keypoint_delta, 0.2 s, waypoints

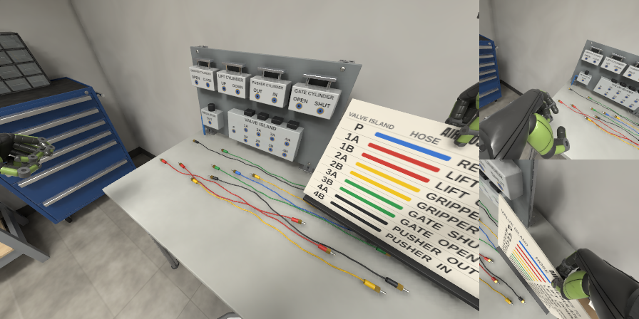R 417 177 268, -19 90 -39, 38 44 82, 0, tips 17 43 124, 21 56 125, 6 53 125, -12 47 121, -28 52 109. L -438 255 294, 77 62 16, 19 1 -98, 15, tips 17 -25 107, 17 -68 108, 6 -44 74, -10 -40 66, -21 -39 60. Base. Camera 1343, 0 65 76, 100 0 0

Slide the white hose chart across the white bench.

R533497519506505508506504508t497536478i498476488m499488493r500498499l500500500 L500500500501500495499500504t500500500i499500500m500500500l500500500 B500500500
